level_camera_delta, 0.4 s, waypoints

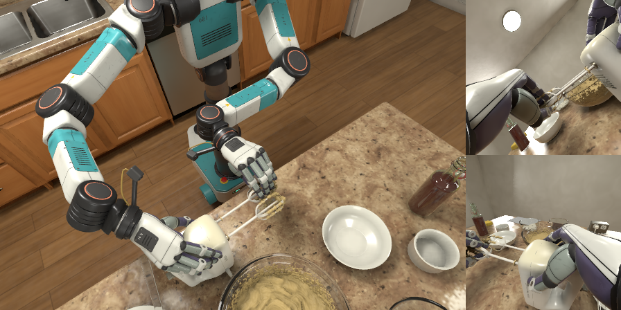R -114 570 201, 61 75 25, 57 -20 -80, 79, tips 15 2 122, 21 98 121, 4 94 123, -12 92 120, -28 92 103. L 6 582 309, 48 62 -62, -33 79 52, 12, tips 15 -33 121, 20 -61 122, 4 -59 123, -12 -56 119, -28 -58 108. Camera 726, -8 81 58, 100 9 0

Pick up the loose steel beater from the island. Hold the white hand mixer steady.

R503501501500500500485t501532496i499486503m500489500r500500500l500501500 L489500495500501500488t501475489i500516495m501509496r500504499l500500500
